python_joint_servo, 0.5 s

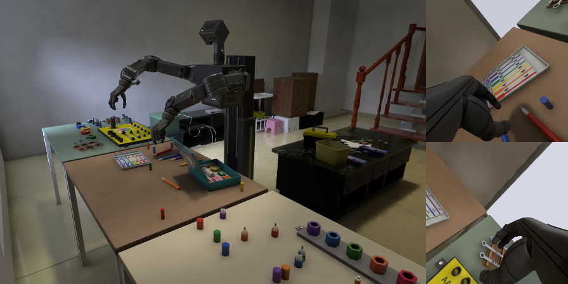R joints 112 50 -113 103 75 -55 49, 582 -202 216, 0 0 -100, 98 18 0, 44, tips 13 11 104, 20 67 105, 5 68 105, -9 34 55, -18 33 50. L joints 95 35 -116 119 43 -72 102, 494 94 79, 0 2 -100, -100 -7 0, 12, tips 13 -22 104, 12 -57 105, 6 -37 62, -9 -34 55, -18 -33 50. Torso joints 657. Base. Camera 1047 1341 517, -55 -78 -31, -82 58 0
right.servo_j([1.960, 0.880, -1.965, 1.802, 1.311, -0.955, 0.859])
right.gripper.move(0.044)
right.move_thumb(0.013, 0.011, 0.104)
right.move_index(0.020, 0.067, 0.105)
right.move_middle(0.005, 0.068, 0.105)
right.move_ring(-0.009, 0.034, 0.055)
right.move_little(-0.018, 0.033, 0.050)
left.servo_j([1.663, 0.609, -2.020, 2.072, 0.753, -1.264, 1.783])
left.gripper.move(0.012)
left.move_thumb(0.013, -0.022, 0.104)
left.move_index(0.012, -0.057, 0.105)
left.move_middle(0.006, -0.037, 0.062)
left.move_ring(-0.009, -0.034, 0.055)
left.move_little(-0.018, -0.033, 0.050)
torso.move(0.657)
base.move(0.000, 0.000, 0.000)

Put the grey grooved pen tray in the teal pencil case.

right.servo_j([1.961, 0.879, -1.965, 1.805, 1.310, -0.957, 0.862])
right.move_index(0.020, 0.066, 0.105)
right.move_middle(0.005, 0.067, 0.105)
right.move_ring(-0.009, 0.033, 0.055)
left.servo_j([1.664, 0.611, -2.020, 2.076, 0.753, -1.266, 1.783])
left.move_little(-0.018, -0.033, 0.049)
base.move(0.009, -0.029, 0.015)
